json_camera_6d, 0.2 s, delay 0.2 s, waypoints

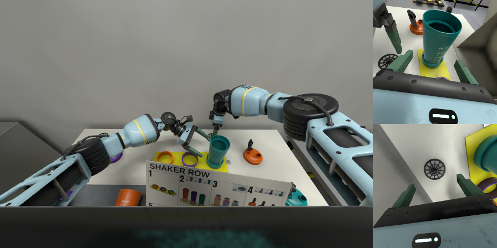R 163 26 724, -5 70 71, -19 69 -69, 104. L 82 102 603, 83 55 12, -35 67 -66, 104. Base. Camera 615, 0 -71 -71
{"right": {"position": [0.163, 0.026, 0.724], "rotation": [0.981, 0.166, -0.100, -0.189, 0.694, -0.694], "gripper": 0.104}, "left": {"position": [0.082, 0.102, 0.603], "rotation": [0.438, -0.502, -0.746, -0.350, 0.669, -0.656], "gripper": 0.104}, "base": [0.000, 0.000, 0.000]}

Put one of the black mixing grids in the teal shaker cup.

{"right": {"position": [0.163, 0.039, 0.735], "rotation": [0.982, 0.136, -0.131, -0.189, 0.700, -0.688], "gripper": 0.104}, "left": {"position": [0.082, 0.102, 0.602], "rotation": [0.449, -0.507, -0.735, -0.342, 0.662, -0.666], "gripper": 0.104}, "base": [0.001, 0.000, 0.000]}
